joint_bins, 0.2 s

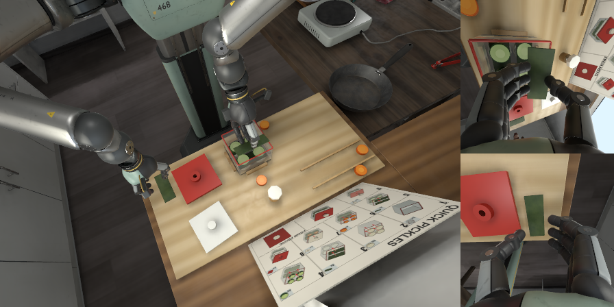R joints 105 58 -125 120 -67 -4 -124, 423 -307 89, -1 0 -100, 5 -100 0, 38, tips 0 -30 145, 23 26 146, 0 26 147, -23 26 147. L joints 107 7 -117 119 -69 -19 20, 466 13 141, 40 0 -92, 92 -1 40, 23, tips 0 22 145, 23 -19 147, 0 -19 147, -23 -19 146. Torso joints 806. Base. Camera 777 -137 761, -43 11 -90, 44 89 -10

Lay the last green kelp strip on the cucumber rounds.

126 128 128 127 129 127 127 78 128 128 128 128 128 128 128 128 128 128 128 128 128 128 128 128 128 128 128 17 128 128 128 128 128 128 128 128 128 128 128 128 128 128 128 128
